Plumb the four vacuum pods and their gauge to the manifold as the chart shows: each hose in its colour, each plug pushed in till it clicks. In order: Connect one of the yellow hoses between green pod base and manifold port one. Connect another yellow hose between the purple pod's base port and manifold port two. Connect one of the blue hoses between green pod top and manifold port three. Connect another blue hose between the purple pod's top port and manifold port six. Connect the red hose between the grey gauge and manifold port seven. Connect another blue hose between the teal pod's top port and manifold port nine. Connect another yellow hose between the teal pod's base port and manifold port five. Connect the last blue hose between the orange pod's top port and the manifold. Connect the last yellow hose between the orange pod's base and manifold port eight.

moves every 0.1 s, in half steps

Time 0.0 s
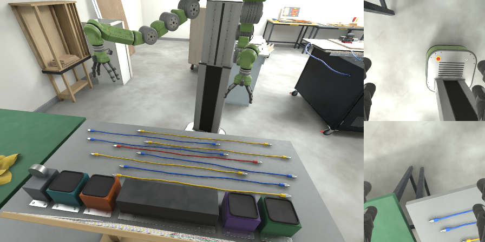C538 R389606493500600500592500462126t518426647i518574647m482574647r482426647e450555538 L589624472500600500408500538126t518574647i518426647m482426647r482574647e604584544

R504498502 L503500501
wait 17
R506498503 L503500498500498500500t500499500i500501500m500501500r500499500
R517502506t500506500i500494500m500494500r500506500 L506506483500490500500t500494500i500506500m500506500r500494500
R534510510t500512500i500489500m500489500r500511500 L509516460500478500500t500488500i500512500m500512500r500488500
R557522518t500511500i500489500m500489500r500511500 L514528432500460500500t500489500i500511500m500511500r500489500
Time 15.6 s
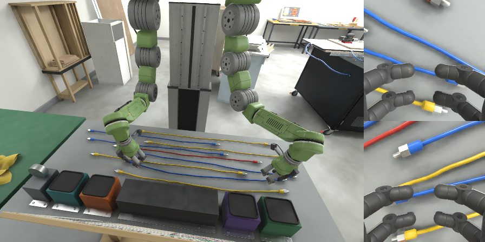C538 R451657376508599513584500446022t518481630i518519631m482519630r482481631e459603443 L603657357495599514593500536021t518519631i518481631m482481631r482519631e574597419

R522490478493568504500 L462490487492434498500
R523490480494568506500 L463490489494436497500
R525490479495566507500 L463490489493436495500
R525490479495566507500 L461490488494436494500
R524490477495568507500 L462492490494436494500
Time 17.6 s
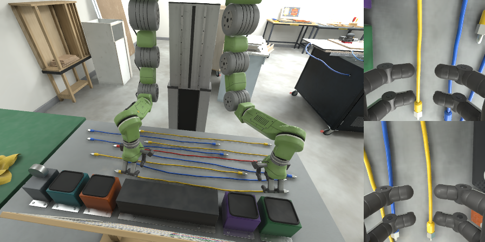C538 R454657363498600493476492403022t518481630i518519631m482519630r482481631e461604444 L594657347499600496500504600021t518519631i518481631m482481631r482519631e569600423

R426534508486500504500 L573532490492500498500
R446536506490500503500 L553534492
R464534502t500503500i500497500m500497500r500503500 L532534495495500499500t500497500i500503500m500503500r500497500
R482524501497500502500t500505500i500495500m500495500r500505500 L514524496t500495500i500505500m500505500r500495500
R493512500t500505500i500495500m500495500r500505500 L504512500t500495500i500505500m500505500r500495500
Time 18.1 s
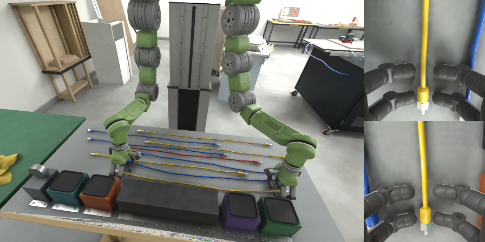C538 R441665364497599485476485404017t518484630i518516631m482516631r482484631e460605448 L606665345500600491500509600016t518516631i518484631m482484631r482516631e574600420

Rt500504500i500495500m500495500r500505500 L501504502t500496500i500505500m500505500r500495500
Ri500495500m500499500r500501500 Lt500497500i500505500m500501500r500498500
Rt500503501i500495500m500501500 Lt500497500i500505500r500501500
Rt500503501i500495500 Lt500497500i500505500r500501500
Rt500504500i500495500 Lt500496500i500505500
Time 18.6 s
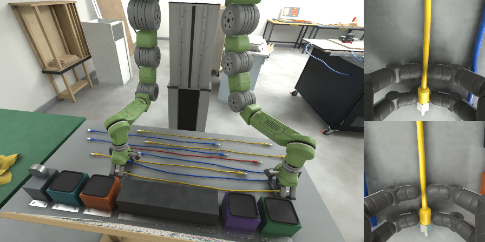C538 R441666364496599485476484404004t518489631i518509631m482515631r482486631e460605449 L606666345500600491500509600004t518510631i518490631m482485631r482515631e574600421

Rt500504500i500495500 Lt500496500i500506500
Rt500505499i500494499 Lt500495499i500506499
Rt500501499i500498499m500499500r500501500 Lt500497497i500506496m500505498r500494498
Rt500507494i500488492m500489494r500511494 Lt500490493i500516489m500515492r500485492
Rt500513490i500479485m500480488r500520488 L499500503t500485488i500524482m500523485r500477485
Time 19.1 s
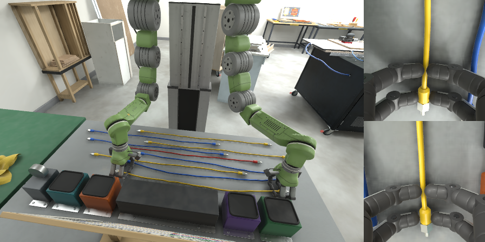C538 R441666364497599485476485404002t518490632i518508632m482514630r482487630e460605449 L606666345500600491500509600001t518509631i518492631m482487630r482513630e574600421

R501496502t500517487i500474480m500476484r500524483 L499494503t500484487i500524481m500523484r500477484
R501490502 L497488502t500486490i500520485m500519488r500481488
R504476500r500523485 L494474501500500500500t500487491i500519487r500482490
R508464498 L489464502i500520486r500482489
R511464498 L489464502t500486490i500521485m500520487r500481488
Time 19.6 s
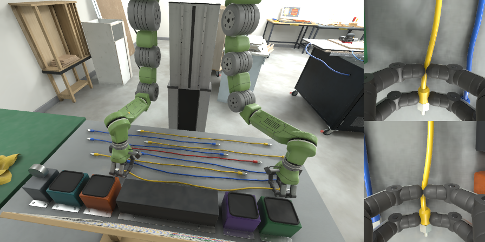C538 R442661363496599485476484404000t518491631i518507631m482513630r482488630e460605449 L605661345500600491500509600000t519509631i518493631m482487630r482512630e573600421

R507474500m500477484 L490474503t500485489i500522484m500521487r500480487
R503484501 L496484500m500522486r500479487
R501494502 L497492499i500523483r500479486
L498498501t500484488i500523482m500523484r500478485
Li500524482m500524484r500477485
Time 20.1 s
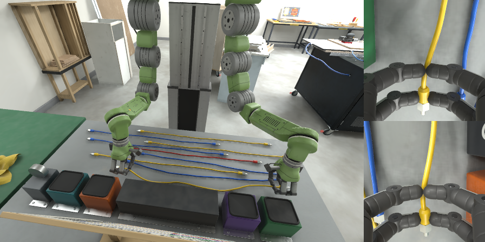C538 R443658363497599485476484404000t518491631i518507631m482513630r482488630e460605448 L604658345500600491500509600000t519509631i518493631m482487630r482512630e573600421

R501496502 L499498503t500483487i500524481r500477484
R512482505500496500500 L495492507500508500500
R527464510502488499500 L491486512502518499500
R547436514502478499500 L485480518502530499500
R563414517502472499500r500524484 L479474524503540501500
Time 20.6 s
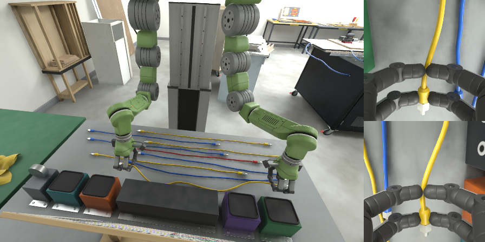C538 R448650365498599485484485402000t518491631i518507631m482513630r482488630e461605449 L602656347499600492512508599000t519509631i518493631m482487630r482512630e572600423

R572404521504468500500 L477470527503544501500
R577404520504464500500 L476472526503546501500
R589422518506460499500 L475482521504548500500
R600444516506456499500 L475490517503548498500
R612470514506450499500 L475498512503548498500
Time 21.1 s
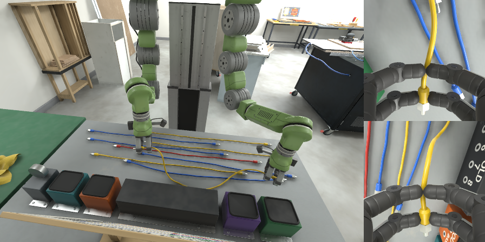C538 R468630369501599488513488402000t518491631i518507631m482513630r482488630e464601446 L597650352497600495548506587000t519509631i518493631m482487630r482512630e570600426

R621490513506444499500t500516488e522472490 L473500513502546499500e497502502
R625500513507442500500e525466488 L475500512502546499500e492508507
R624504511505442501500 L475500512502546499500e492504507
R616522500504444500500e534482471 L476504510502548499500e497502502
R608542486504444500500 L477504504502548499500
